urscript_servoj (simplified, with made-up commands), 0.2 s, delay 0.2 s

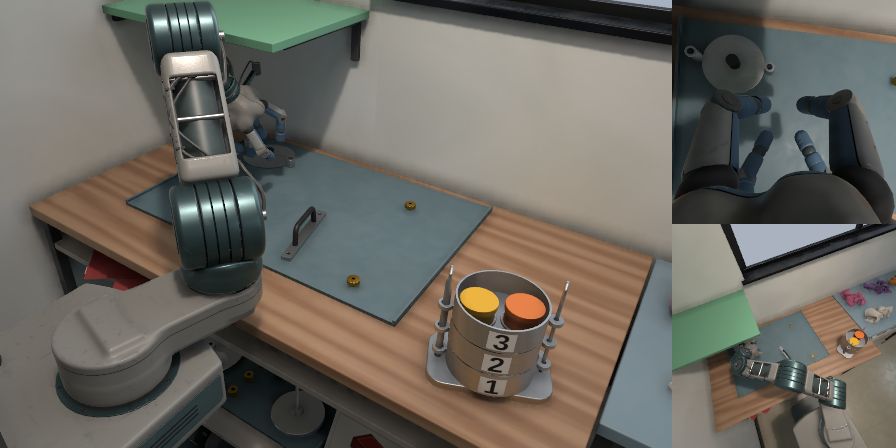R joints 16 -69 35 85 38 39 155, 653 245 120, 52 -11 -85, -59 -76 -27, 53, tips 0 -36 157, 35 0 157, 0 36 157, -36 0 157. Torso joints 584. Base. Camera -223 -524 667, 70 46 -55, 56 -83 2
servoj([0.2752, -1.1978, 0.6097, 1.4782, 0.6600, 0.6738, 2.7042])
rq_move(171)
set_thumb([0.000, -0.036, 0.157])
set_index([0.035, 0.000, 0.157])
set_middle([0.000, 0.036, 0.157])
set_ring([-0.036, 0.000, 0.157])
set_torso([0.584])
set_base([0.000, 0.000, 0.0000])

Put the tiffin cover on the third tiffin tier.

servoj([0.2076, -1.1221, 0.7443, 1.3647, 0.6593, 0.5562, 2.7597])
set_index([0.036, 0.000, 0.157])
set_ring([-0.035, 0.000, 0.157])
set_base([0.000, 0.000, -0.0001])
